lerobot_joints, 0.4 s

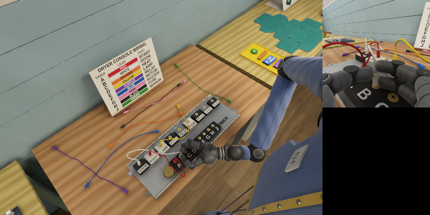R joints 15 57 -101 116 66 4 126, 459 -179 62, 88 48 -7, 47 -88 -7, 4, tips 0 -16 159, 15 7 160, -15 15 161. Torso joints 894. Base. Camera 307 243 1031, 31 -52 -80, -87 -49 -2
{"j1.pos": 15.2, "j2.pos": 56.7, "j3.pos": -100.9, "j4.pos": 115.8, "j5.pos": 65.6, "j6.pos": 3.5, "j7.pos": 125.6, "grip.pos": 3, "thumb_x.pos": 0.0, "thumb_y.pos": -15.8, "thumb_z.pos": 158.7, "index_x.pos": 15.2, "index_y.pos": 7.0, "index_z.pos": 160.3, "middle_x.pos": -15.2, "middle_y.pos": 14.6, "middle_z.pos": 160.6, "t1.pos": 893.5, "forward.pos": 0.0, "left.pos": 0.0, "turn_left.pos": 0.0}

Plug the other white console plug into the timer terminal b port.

{"j1.pos": 14.9, "j2.pos": 56.2, "j3.pos": -100.7, "j4.pos": 114.4, "j5.pos": 65.6, "j6.pos": 3.8, "j7.pos": 126.2, "grip.pos": 0, "thumb_x.pos": 0.0, "thumb_y.pos": -11.4, "thumb_z.pos": 156.8, "index_x.pos": 15.2, "index_y.pos": 3.6, "index_z.pos": 158.5, "middle_x.pos": -15.2, "middle_y.pos": 9.6, "middle_z.pos": 158.6, "t1.pos": 892.9, "forward.pos": -0.1, "left.pos": 0.0, "turn_left.pos": 0.0}
